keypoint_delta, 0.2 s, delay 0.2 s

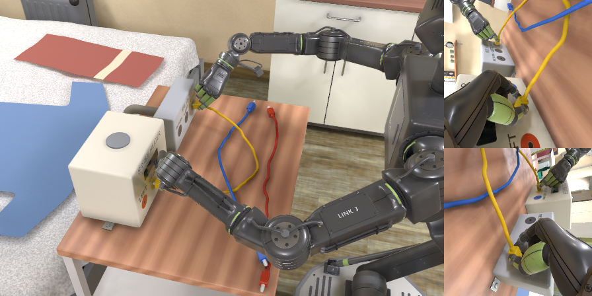R -61 912 1241, -55 83 11, -20 -1 -98, 5, tips 18 34 123, 16 61 125, 6 45 62, -10 43 56, -22 42 51. L -154 910 885, -49 85 18, -32 2 -95, 4, tips 20 -36 124, 16 -63 126, 6 -45 63, -10 -43 56, -22 -41 51. Base. Camera 1809, 0 66 75, 100 0 0

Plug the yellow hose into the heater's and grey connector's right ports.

R497501502499500498501500507t503534483i507465481m500500500r500500500l501499500 L489501497499499501496500493t500467483i507538481m500500500r500500500l500500500 B500500500
